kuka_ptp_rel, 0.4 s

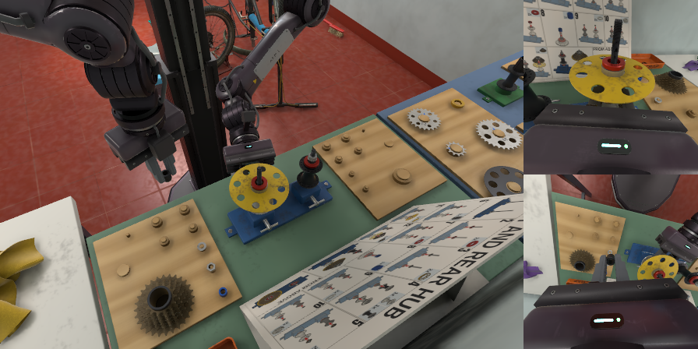R joints 85 54 -104 120 -75 -12 -42, 368 -202 219, -1 0 -100, -29 96 0, 14. L joints 5 13 -82 74 61 -6 29, 423 -40 99, 94 -25 -21, -26 -97 0, 24. Torso joints 899. Base. Camera 746 -216 653, -53 30 -80, 49 87 0

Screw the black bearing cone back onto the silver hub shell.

R: PTP_REL {A1 6.92, A2 -13.17, A3 -4.81, A4 -4.46, A5 2.46, A6 5.41, A7 -7.92}
R: GRIP(0.0)
L: PTP_REL {A1 -0.02, A2 -0.08, A3 -0.02, A4 -0.10, A5 0.03, A6 0.03, A7 -0.01}
L: GRIP(0.2)
